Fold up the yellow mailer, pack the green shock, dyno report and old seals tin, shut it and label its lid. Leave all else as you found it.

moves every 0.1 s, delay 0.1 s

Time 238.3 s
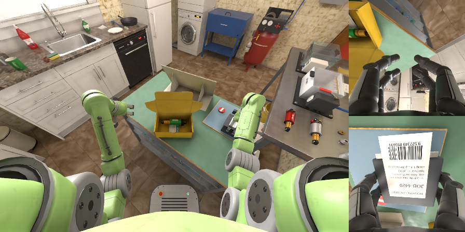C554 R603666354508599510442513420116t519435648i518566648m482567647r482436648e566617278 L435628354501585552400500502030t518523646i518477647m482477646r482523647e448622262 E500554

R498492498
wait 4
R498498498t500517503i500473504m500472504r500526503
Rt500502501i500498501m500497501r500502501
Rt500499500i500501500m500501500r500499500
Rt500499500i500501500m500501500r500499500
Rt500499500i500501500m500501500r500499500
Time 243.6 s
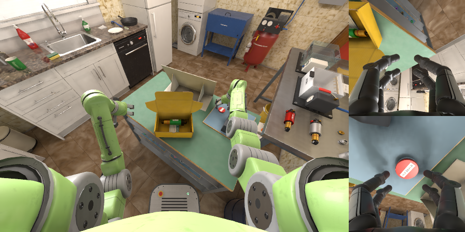C554 R597674399503597524401500513072t519456647i518544647m482544646r482456646e572606311 L435628354501585552400500502030t518523646i518477647m482477646r482523647e448622262 E500554

hold
R500500498
hold
Rt500503500i500497500m500497500r500503500
Rt500508500i500491500m500491500r500509500
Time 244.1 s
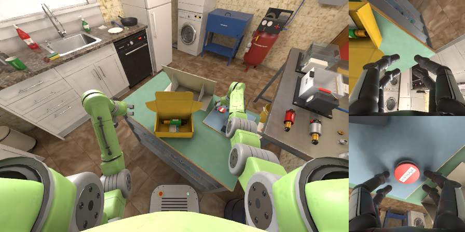C554 R597676399503597524401500513072t519456647i518544646m482544646r482456646e572607311 L435628355501585552400500502030t518523646i518477647m482477646r482523647e448622262 E500554

Rt500512500i500488500m500488500r500512500
Rt500512500i500488500m500488500r500512500
Rt500512500i500488500m500489500r500511500
Rt500506500i500490500m500495500r500505500
Rt500500499i500501500m500496500r500504500
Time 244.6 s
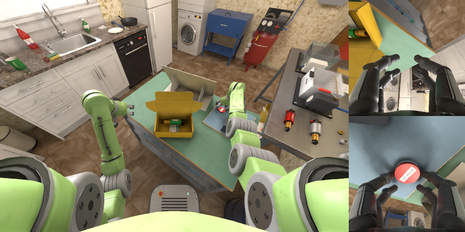C554 R598676399503597524401500513050t519468647i518534647m482528646r482472647e572607311 L435628355501585552400500502030t518523646i518477647m482477646r482523647e448622262 E500554

R499501499t500506498i500492498m500494498r500506498
Rt500513496i500484496m500487496r500513496
Rt500517495i500478494m500483494r500518494
Rt500516496i500478495m500487496r500513496
Rt500516496i500477495m500492498r500508498
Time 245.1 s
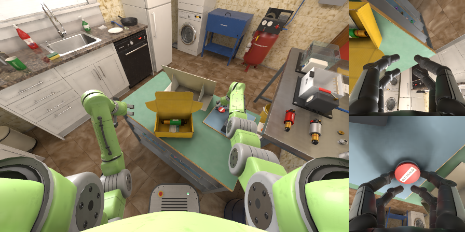C554 R597676399503597524401500513048t519470646i518534646m482513642r482487642e572607311 L435628355501585552400500502030t518523646i518477647m482477646r482523647e448622262 E500554

Rm500497500r500503500
Rr500501500
hold
Ri500478495m500501500r500499500
R500498499t500514497i500479496m500502501r500498501
R500496499
R500494499r500498501
R499493499t500510498i500485497m500506502r500494502
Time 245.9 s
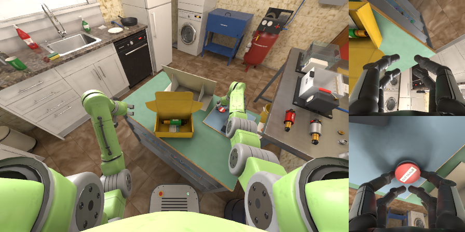C554 R597676399503597524401500513048t519470647i518534647m482510642r482490642e572607311 L435628354501585552400500502030t518523646i518477647m482477646r482523647e448622262 E500554

R499491499t500506499i500491498m500511503r500489503
R499489499
R500482499i500490498m500505501r500495501
R500476498t500509498i500487498m500499500r500501500
R500482498t500511498i500485497m500496499r500504499
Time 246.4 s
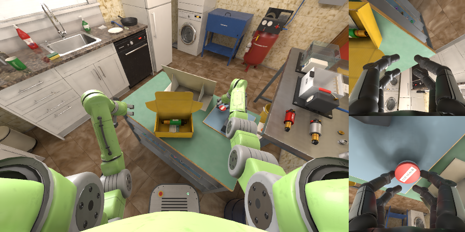C554 R597671399503597524401500513049t519469647i518534646m482520645r482480645e572607310 L435628354501585552400500502030t518523646i518477647m482477646r482523647e448622262 E500554

Rt500512497i500482496m500494498r500506498
Rt500513497i500480496m500493498r500507498
Rt500512497i500482496m500497499r500503499
R499496499t500508498i500488498m500505501r500496501
R498477496m500506502r500494502
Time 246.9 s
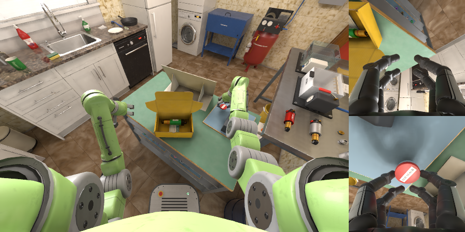C554 R597667399503597524401500513048t519470647i518534646m482513643r482487643e572606310 L435628354501585552400500502030t518523646i518477647m482477646r482523647e448622262 E500554

R495459491
R490459480500499500500t500509498m500501500r500499500
R485471469t500511498i500485497m500497499r500503499
R479485457499499500500t500512497i500483496m500495498r500505498
R475494449499498500500t500514497i500480496m500494498r500506498
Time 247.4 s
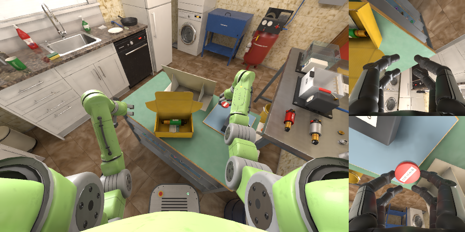C554 R593651390503597525401500512048t519470647i518534647m482517644r482483644e570609304 L435628354501585552400500502030t518523646i518477647m482477646r482523647e448622262 E500554

R473500445t500515496i500478495m500494498r500506498
R472500445t500516496i500476494m500494498r500506498
R471500445499499501500i500477495m500496499r500503499
R470500449499498501500t500514496i500479495m500499500r500501500
R464501458498498500500i500481495m500503501r500498501e483505462 Le500501501
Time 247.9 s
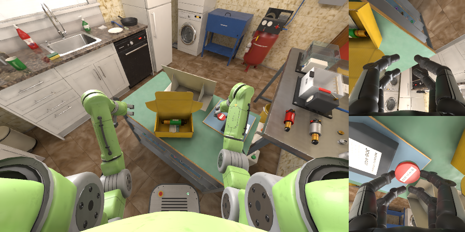C554 R578650362503597526400500510047t519470647i518533647m482509641r482491641e560622281 L435628355501585552400500502030t518523646i518477647m482477646r482523647e448622262 E500554

R458501470498498500500t500512497i500482496m500504502r500496502
R450501484i500483496m500504501
R443501494t500511497m500503501r500497501
R439500500499498501500
R439500502t500512497m500500501
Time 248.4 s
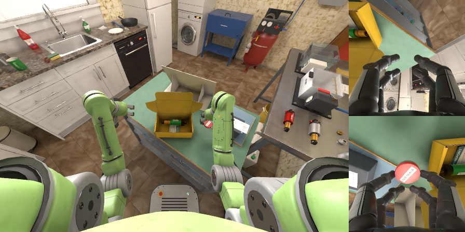C554 R553651352503597525400501507048t519470647i518534647m482514643r482487643e552626268 L435629355501585552400500502030t518523646i518477647m482477646r482523647e448623263 E500554

R439500502499498501500t500513497i500481496m500498499r500502499
R439499502t500514497i500480496m500497499r500503499
R439499502500498501500
R439499502t500513497m500499500r500501500
R440500502500498501500i500481496m500501500r500499500
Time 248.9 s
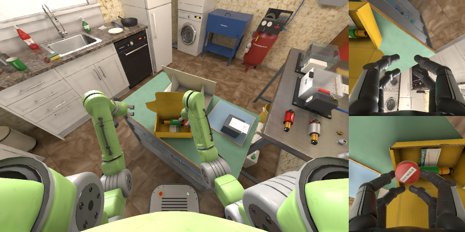C554 R521652354502597524400501504048t519470647i518534647m482512642r482489642e543625273 L435629355501585552400500502030t518523646i518477647m482477646r482523647e448623263 E500554

R443499502t500512497i500483496m500502500r500498500
R464499501501499501500t500511498m500503501r500497501
R487499500i500484497
Rt500512497i500483496m500501500r500499500
Rt500509498i500487498m500504501r500496501
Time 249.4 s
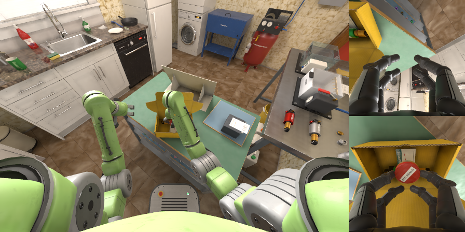C554 R502652355501597524400501503048t519470647i518534647m482514643r482486643e534624278 L435629355501585552400500502030t518523646i518477647m482477646r482523647e449623262 E500554

Rt500506498i500491498m500508502r500492502
Rm500507502r500493502
R501499499t500507498i500489498m500503501r500497501
Rt500510498i500486497m500497499r500503499 L501499499
Rt500511498i500484497m500494498r500506498 L502499499
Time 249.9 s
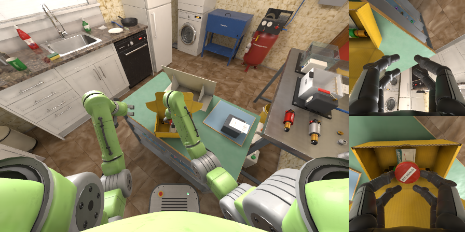C554 R502652355501597524400500503048t519469647i518534646m482521645r482480645e534624278 L435629355501585552400500502030t518523646i518477647m482477646r482523647e449623263 E500554

Rt500513497i500481496m500492498r500508498
Rt500514497i500479495m500493498r500507498
Rt500512497i500481496m500497499r500503499
R501509498t500508499i500488498m500506502r500494502
R501526494t500507498i500489498r500492502
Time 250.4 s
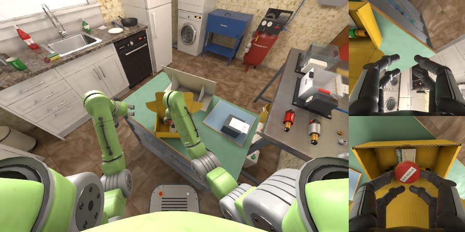C554 R502652355501597525400500503048t519470647i518534646m482512642r482488642e534624278 L435629355501585552400500502030t518523646i518477647m482477646r482523647e449623263 E500554

R502537493m500506502
R501536496t500508498
R501532498t500510498i500486497m500498499r500502499
R501529499t500511498i500484497m500496499r500505499
R501525499t500513497i500482496m500494498r500507498
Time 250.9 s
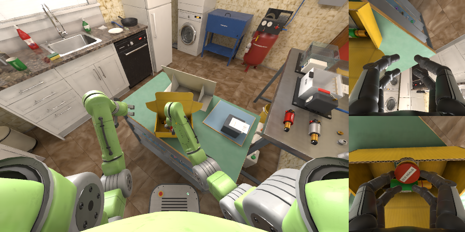C554 R502670353501597524400500503048t519470647i518534646m482518644r482482644e536631273 L435629355501585552400500502030t518523646i518477647m482477646r482523647e449623263 E500554

R500517499t500514497i500480495m500493498r500507498
R500512498t500515496i500477495m500493498r500507498
R501510499t500511498i500484497m500502501r500498501
R501508499t500507499i500489499m500509503r500491503
R501504499i500490499
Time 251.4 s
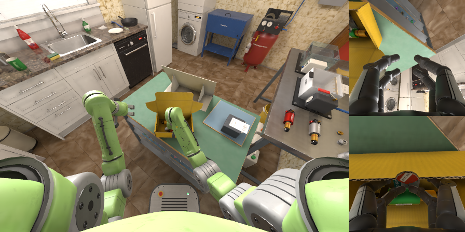C554 R502678354501597525400500503048t519470647i518534646m482512643r482488643e537634272 L435629355501585552400500502030t518523646i518477647m482477646r482523647e449623263 E500554

hold
Rt500509498i500486497m500499499r500501499
Rt500512497i500481495m500493497r500507497
Rt500514497i500479495m500491497r500509497
R501499499t500515496i500477494m500492497r500508497
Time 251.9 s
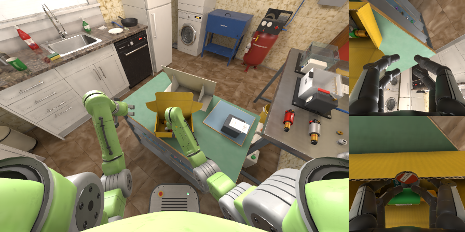C554 R502678354501597524400500503048t518470647i518534646m482515643r482485643e537634272 L435629355501585552400500502030t518523646i518477647m482477646r482523647e449623263 E500554

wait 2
R501500499
hold
Rt500510498i500485497
Rt500502500i500496500
Rt500499500i500501500m500501500r500499500
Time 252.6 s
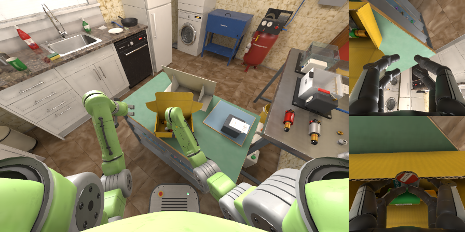C554 R502678354501597524400500503049t518470647i518535647m482509641r482491641e537634272 L435629355501585552400500502030t518523646i518477647m482477646r482523647e449623263 E500554

Rt500498500i500501500m500502500r500498500
Rt500498500i500501500m500503501r500497501
Rt500497500i500502500m500503501r500497501
Rt500492500i500506500m500512503r500488503
Rt500489500i500509500m500522504r500478504
Ri500505500m500521504r500479504
Rt500499500i500501500m500515502r500485502
Rt500503500i500497500m500508501r500492501
